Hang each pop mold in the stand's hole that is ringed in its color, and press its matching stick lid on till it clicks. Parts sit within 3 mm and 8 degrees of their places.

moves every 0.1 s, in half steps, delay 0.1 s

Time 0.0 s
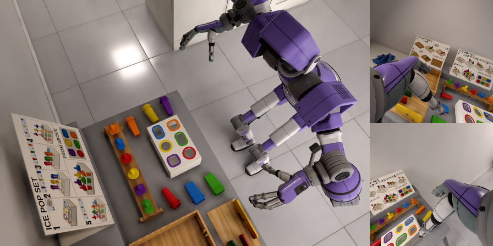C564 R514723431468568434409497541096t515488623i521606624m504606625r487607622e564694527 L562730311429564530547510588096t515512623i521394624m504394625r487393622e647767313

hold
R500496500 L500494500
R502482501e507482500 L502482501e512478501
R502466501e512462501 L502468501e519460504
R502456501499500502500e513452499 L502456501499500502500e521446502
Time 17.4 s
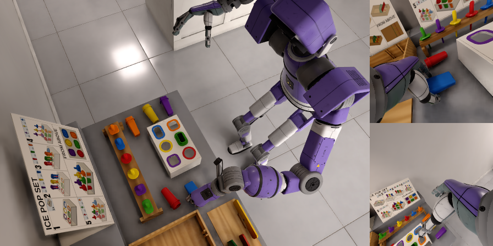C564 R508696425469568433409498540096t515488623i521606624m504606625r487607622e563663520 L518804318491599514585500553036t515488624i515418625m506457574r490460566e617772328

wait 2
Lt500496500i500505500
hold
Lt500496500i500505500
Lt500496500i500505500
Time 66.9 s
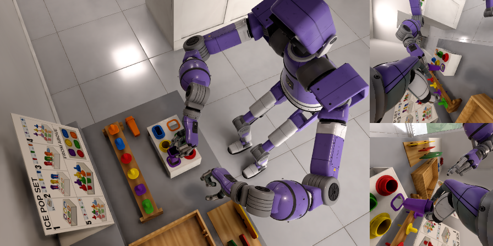C564 R496759349431563463547500412016t515527624i515570625m507545563r490542556e516750457 L523749312440579486523500403032t515486624i515420626m507457574r490460566e615744311

R501528503501498498500
R501548503
R499566502500498500500
R500574500
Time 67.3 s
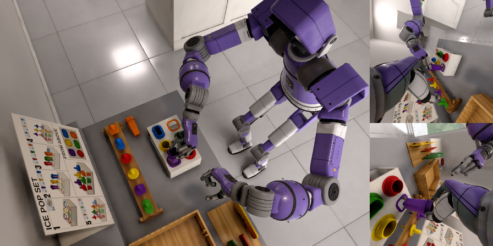C564 R496767350432564463548500412016t515527624i515570625m507545563r490542556e518754459 L523749312440579486523500403032t515486624i515420626m507457574r490460566e615744311

R502572501
R502560501
R500544500
R500528500
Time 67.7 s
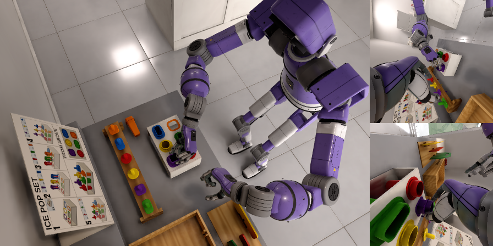C564 R496782350432563463548500413016t515527624i515570625m507545563r490542556e522760461 L523749312440579486523500403032t515486624i515420626m507457574r490460566e615744311

R500516500t500519495i503481495r499501500
hold
hold
R500502500
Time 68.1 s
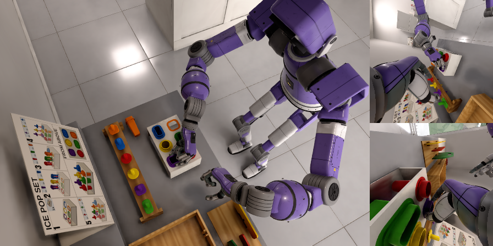C564 R496785350432563463548500413016t514526624i515570625m507545563r489543556e522761461 L523749312440579486523500403032t515486624i515420626m507457574r490460566e615744311

hold
Rt501514496i502486496
Rt501505499i501495499
Rt500499500i500501500
Rt500499500i500501500
Rt500498500i500502500
Rt500498500i500502500
Rt500493500i500505500m500500502r500499501
Rt500493500i500507500m500499506r500499505
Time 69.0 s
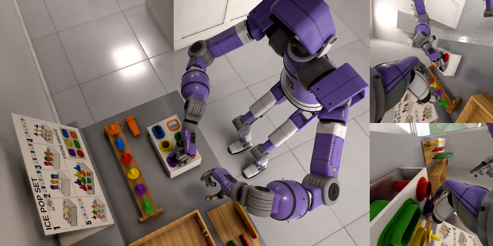C564 R496785350432564463548500413023t514522624i515574625m507545563r489543556e522761461 L523749312440579486523500403032t515486624i515420626m507457574r490460566e615744311

Rt501494500i500504500r501497507
Ri500500501m500500506r501498507
R500498500t501499500i500499500m500500505
R500488500i500499500m500500504r500500503
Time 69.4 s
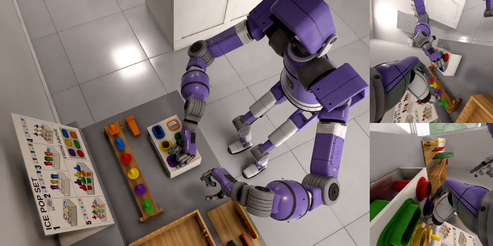C564 R496785350432564463549500413029t515516624i515577626m507544571r490540564e522761461 L523749312440579486523500403032t515486624i515420626m507457574r490460566e615744311

R499478502
R494468505498506492500m499500501
R484462513496514481500
R470462526491526467500m500500501
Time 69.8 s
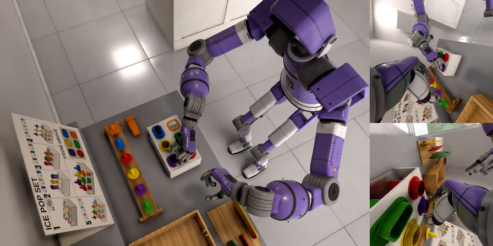C564 R494778351435567465544496410029t515516624i515577625m506544574r490540566e521759461 L523749312440579486523500403032t515486624i515420626m507457574r490460566e615744311

R457470538488534455500
R444480549486538449500
R433484558486542446500
R426492568484544445500
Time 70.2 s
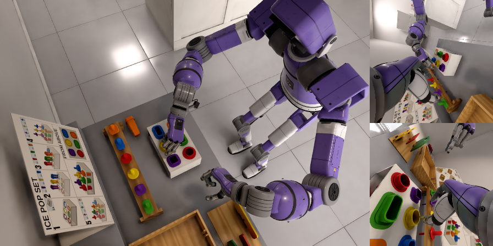C564 R483774362455585473511476404029t515516624i515577625m506544574r490540566e520759466 L523749312440579486523500403032t515486624i515420626m507457574r490460566e615744311

R422500575484544445500
R416506578486544446500
R415512580487544445500
R419520578486542446500e496488524
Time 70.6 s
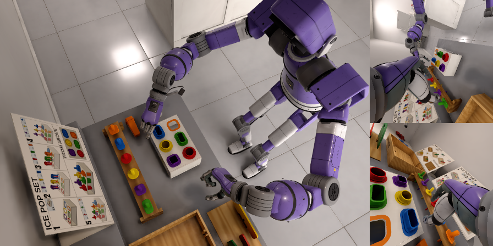C564 R467775379485595473468469410029t515516624i515577625m506544574r490540566e520758473 L523749312440579486523500403032t515486624i515420626m507457574r490460566e615744311

R418528577484544445500
R423536573484544445500
R431546569486542446500
R441550557488540450500
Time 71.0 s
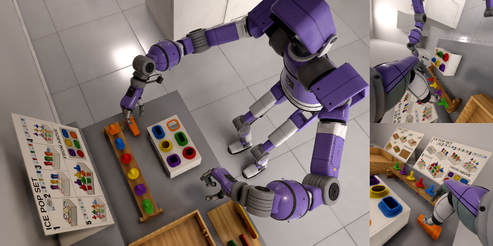C564 R451783395514591462430482431029t515516624i515577625m506544574r490540566e519756475 L523749312440579486523500403032t515486624i515420626m507457574r490460566e616743311

R451554546489538453500
R468544532491528464500
R481532521494520477500
R490516510
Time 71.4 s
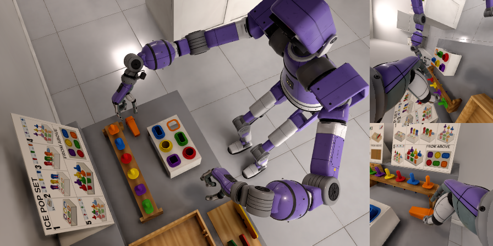C564 R444792402530581450414500449029t515516624i515577625m506544574r490540566e518754470 L523749312440579486523500403032t515486624i515420626m507457574r490460566e616743311

R496506502501504498500
hold
hold
R500510500
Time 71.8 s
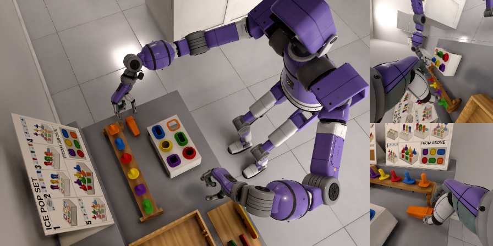C564 R444793403530581449413501451029t515516624i515577625m506544574r490540566e518754470 L523749312440579486523500403032t515486624i515420626m507457574r490460566e616743311

R502524501
R500536500
R500542500
R500534500
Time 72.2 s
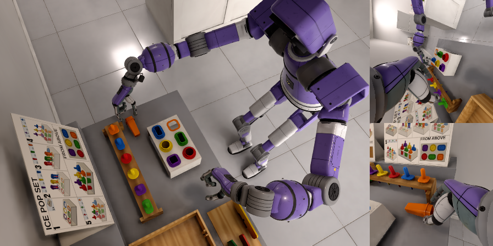C564 R444800403530581450413501450029t515516624i515577625m506544574r490540566e518755468 L523749312440579486523500403032t515486624i515420626m507457574r490460566e616743311

R500520500
R500508500
hold
R499502502
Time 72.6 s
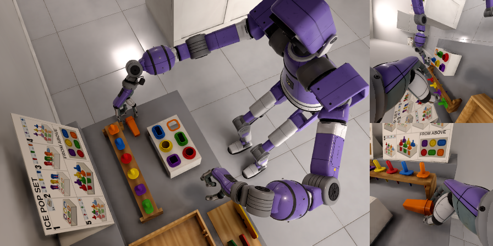C564 R444803403529581449413501451029t515516624i515577625m506544574r490540566e518755467 L523749312440579486523500403032t515486624i515420626m507457574r490460566e616743311

hold
hold
Rt500503500i500497500
Rt500505500i500495500
Rt500505500i500495500
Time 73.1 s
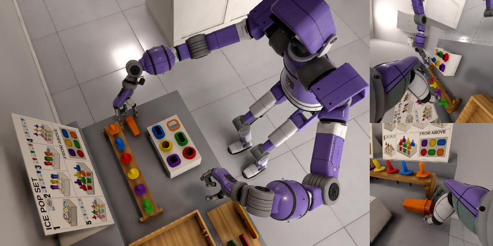C564 R444803403529581449413501451025t515519624i515575625m506544574r490540566e518755466 L523749312440579486523500403032t515486624i515420626m507457574r490460566e616743311

Rt500504500i500495500
Rt500504500i500495500
Rt500504500i500495500
Rt500504500i500495500
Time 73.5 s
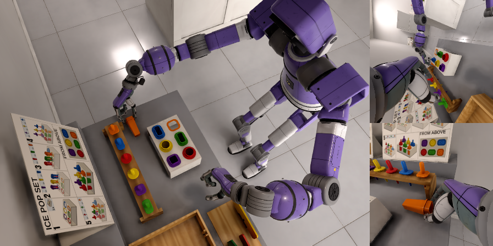C564 R444803403529581449413501451018t515523625i515570626m506544574r490540566e518755466 L523749312440579486523500403032t515486624i515420626m507457574r490460566e616743311

Rt500504499i501495499
Rt501511497i502488497m500500497r500500497
Rt501519495i502482494
R500498500t501520495i502481494m500500497r500500497
R501488498499498502500t502520495i503481494m500500497r500500497
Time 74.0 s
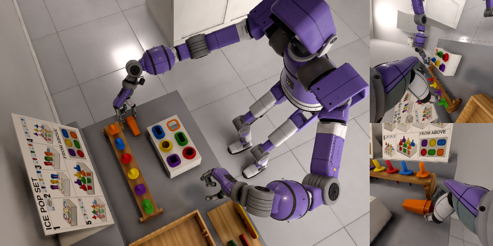C564 R444803403529581449413501451016t515524624i515567625m507544572r490540563e518755467 L523749312440579486523500403032t515486624i515420626m507457574r490460566e616743311

R501474498499496504500m500500497r500500497
R504448498504490512500m500500497r500500497
R512428496508480523500m500500497r500501497
R522414493511470537500
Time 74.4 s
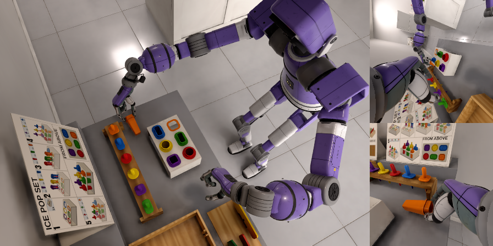C564 R444794403526584453416495446016t515524624i516567625m507544568r490540560e518755471 L523749312440579486523500403032t515486624i515420626m507457574r490460566e616743311

R528404488511462547500m500500497r500501498e495488543
R532408488513458548500
R538412487514456551500m500501497r500501498
R545422488515456552500
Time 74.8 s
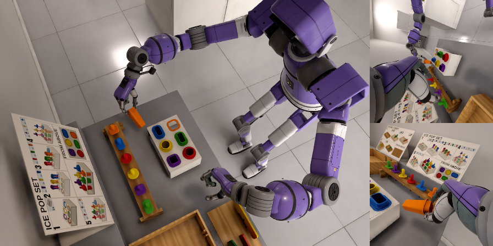C564 R450775401506594467440477423016t515524624i516567625m507544564r490542557e518752480 L523749312440579486523500403032t515486624i515420626m507457574r490460566e615744311

R551430486515454552500
R555442484515454552500
R560452483514456551500
R569464482514456551500
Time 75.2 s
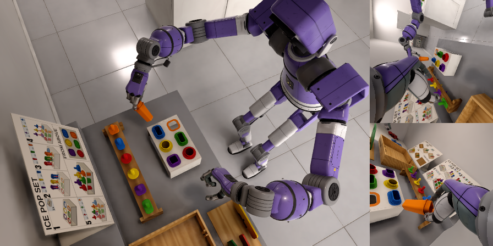C564 R460760398476594476481471406017t515524624i516567625m507545563r490542556e518750485 L523749312440579486523500403032t515486624i515420626m507457574r490460566e615744311

R574474481514456551500
R584488478515456552500
R591500478515456552500
R591512478512462545500
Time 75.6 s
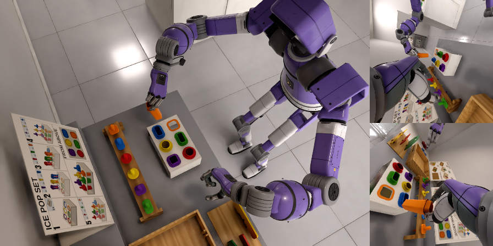C564 R477755393448581473523484404017t515524624i516567625m507545563r490542556e519751490 L523749312440579486523500403032t515486624i515420626m507457574r490460566e615744311

R585520479510468538500
R567520483506476526500
R544514489505486513500
R521508495
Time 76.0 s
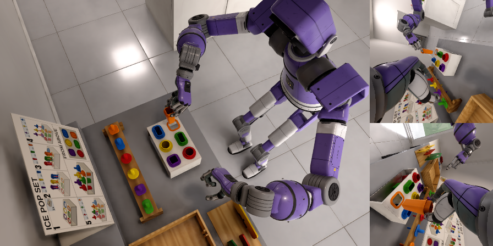C564 R493758389435568466546499411017t515524624i516567625m507545563r490542556e521754492 L523749312440579486523500403032t515486624i515420626m507457574r490460566e615744311

R506502499500498500500
hold
R500500500
R498502499
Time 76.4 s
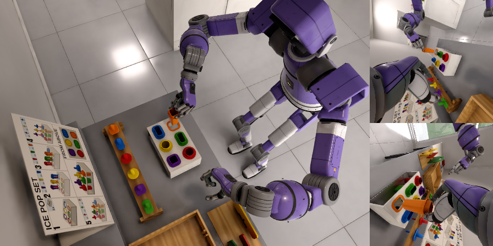C564 R495759389435568465547500412017t515524624i516567625m507545563r490542556e521754492 L523749312440579486523500403032t515486624i515420626m507457574r490460566e615744311

R498512499500504500500
R501528498500506500500t503520494r500501500
R501548498500508500500
R501564498499508502500
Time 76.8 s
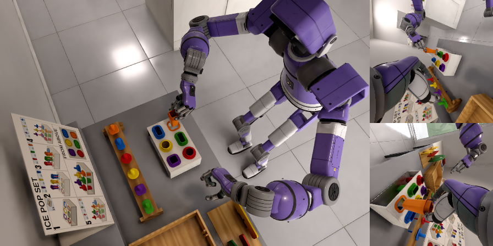C564 R495765388434568468544500410017t516525624i516568625m507545563r490543556e523757492 L523749312440579486523500403032t515486624i515420626m507457574r490460566e615743311

R501574498
R500574500500502500500
R499558502
R502544501
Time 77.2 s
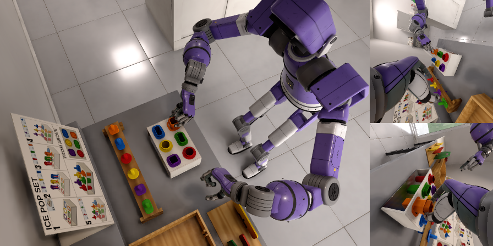C564 R494780388433568469542500409017t517525624i516568625m507545563r490543556e528763494 L523749312440579486523500403032t515486624i515420626m507457574r490460566e615744311

R502528501
R500516500
R500506500
hold
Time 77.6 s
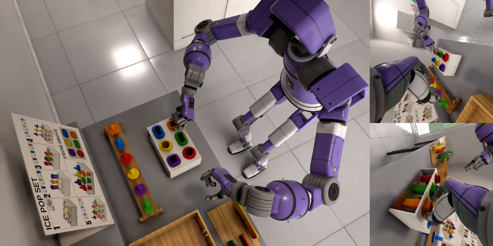C564 R495784388433567469542500409017t516525624i516568625m507545563r490543556e530765495 L523749312440579486523500403032t515486624i515420626m507457574r490460566e615744311

hold
Rt501515496i501485496
Rt500505499i500495499
Rt500499500i500501500
Ri501501500
Rt501499500i501501500
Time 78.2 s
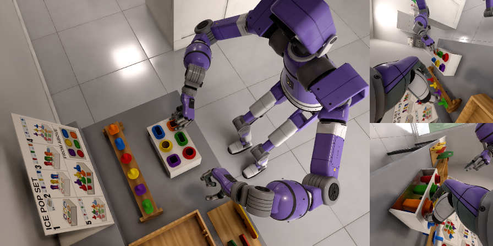C564 R495784388433568469542500409020t516523624i516570625m507545563r490543556e530765495 L523749312440579486523500403032t515486624i515420626m507457574r490460566e615744311

Rt501498500i501502500
Rt500495500i500505500m500500502r500499502
Rm500499506r500499505
Ri499503500r500497506
Rt499499500m500500506r500498506
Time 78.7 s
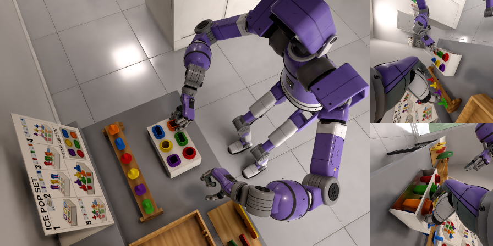C564 R495784388433568469542500409026t516518624i516575625m507544567r490542559e530765495 L523749312440579486523500403032t515486624i515420626m507457574r490460566e615744311

R500498500m500500506r500499505
R500490500i500501500
R498478499
R488462489500502500500r500500501
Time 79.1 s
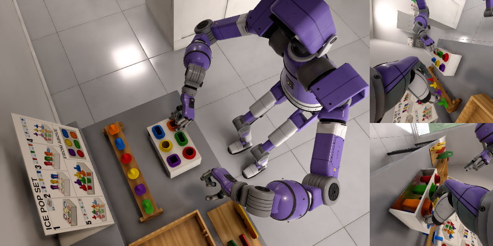C564 R495783388433568469542500409027t515517624i515575625m507544574r490540565e529764494 L523749312440579486523500403032t515486624i515420626m507457574r490460566e615744311

R474450475499506497500
R450452456502510494500
R431458438502512494500
R421472428502512494500
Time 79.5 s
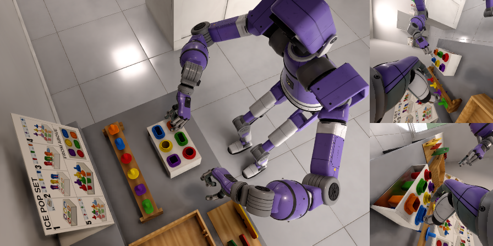C564 R486773381433570473537500407027t515517624i515576625m507544574r490540566e522760481 L523749312440579486523500403032t515486624i515420626m507457574r490460566e615743311

R414482421502514494500
R409494420503514495500
R409502420503512495500
R418514426501512496500
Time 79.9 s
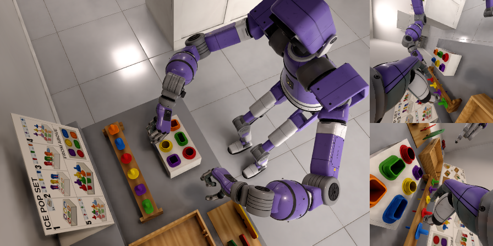C564 R467770364435574482527500404027t515517624i515576625m507544574r490540566e518752457 L523749312440579486523500403032t515486624i515420626m507457574r490460566e615743311

R428520435501514496500
R449520455501512498500
R471516472500506500500
R484512489500504500500
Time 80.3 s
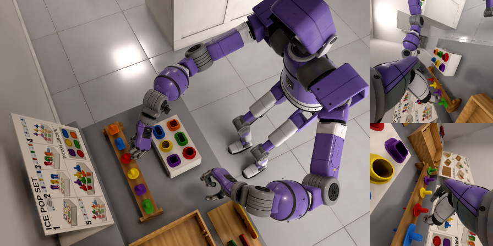C564 R453774352437576488519500402027t515517624i515576625m507544574r490540566e519744440 L523749312440579486523500403032t515486624i515420626m507457574r490460566e615743311

R492504497
R498502499
hold
R500502500t500503500i500497500
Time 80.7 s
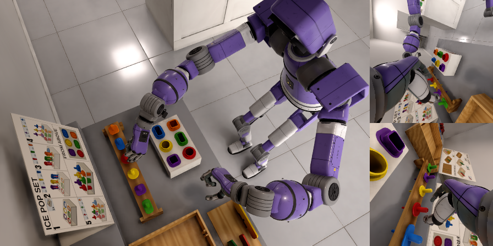C564 R452775351436576489518500402027t515517624i515576625m507544574r490540566e520744439 L523749312440579486523500403032t515486624i515420626m507457574r490460566e615744311

R497508501t500505500i500495500
R496516499i500495500
R491524499t500504500i500496500
R488530499t500502500
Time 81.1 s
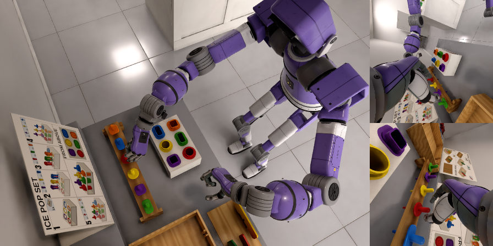C564 R451778351436576489518500402020t515522624i515570625m507544574r490540566e520744438 L523749312440579486523500403032t515486624i515420626m507457574r490460566e615744311

R490530498t501508499i501491498m500500498r500500498
R490528498t500501500i500499500m499500500r500499500
R493518500t500506499i500494499m500500499r500500499
R496512499t499497501i499504501m500500502r500500501
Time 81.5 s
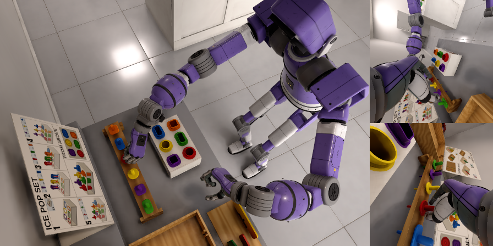C564 R449784351436576489518500402013t515527624i516566625m506544573r490540565e522744435 L523749312440579486523500403032t515486624i515420626m507457574r490460566e615744311

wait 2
Rt500499500
hold
Rt500505500i500497500
Rt500506500i500495500
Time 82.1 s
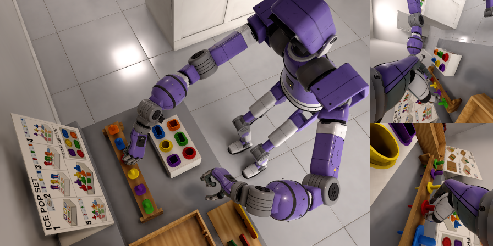C564 R448784351436576489518500402017t515525624i515569626m506544575r490540566e522744434 L523749312440579486523500403032t515486624i515420626m507457574r490460566e615744311

Rt500506500i500494500
Rt500505500i500494500
Rt500505500i500494500
Rt500505500i501494500
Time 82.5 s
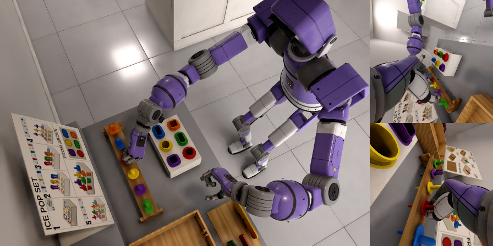C564 R448784351436576489518500402006t515532625i515562626m506544575r490540566e522744434 L523749312440579486523500403032t515486624i515420626m507457574r490460566e615744311

Rt500505500
Rt501504498i501495498m500500499
Rt501509496i501490496m500500497r500500498
Rt501513495i502486495r500500497
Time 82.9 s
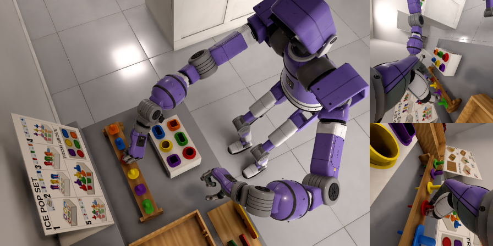C564 R448784351436576489518500402003t515534625i516559626m506544574r490540566e522744434 L523749312440579486523500403032t515486624i515420626m507457574r490460566e615744311

R500498500i502488496m500500497r500500497
R500490500m500500497r500500497
R500480500m500500497r500500497
R500460500m500500497r500500497
